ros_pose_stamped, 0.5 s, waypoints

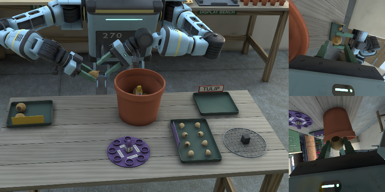R 425 -154 976, 0 81 -59, -100 0 0, 41. L 422 -104 1014, 9 -79 -61, 0 -61 79, 50. Base. Camera 1711 -147 1780, -81 14 -58, 13 99 5
right_pose: {position: {x: 0.4253, y: -0.1542, z: 0.9761}, orientation: {x: -0.630, y: 0.632, z: 0.319, w: 0.319}}
right_gripper: {position: 0.0409}
left_pose: {position: {x: 0.4224, y: -0.1037, z: 1.0138}, orientation: {x: 0.896, y: 0.021, z: 0.042, w: 0.441}}
left_gripper: {position: 0.0496}
base: {forward: 0.0000, left: 0.0000, turn_left: 0.000}

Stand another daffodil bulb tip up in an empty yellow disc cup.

right_pose: {position: {x: 0.4253, y: -0.1545, z: 0.9760}, orientation: {x: -0.630, y: 0.632, z: 0.320, w: 0.319}}
right_gripper: {position: 0.0380}
left_pose: {position: {x: 0.4252, y: -0.1428, z: 0.9824}, orientation: {x: 0.896, y: 0.017, z: 0.041, w: 0.441}}
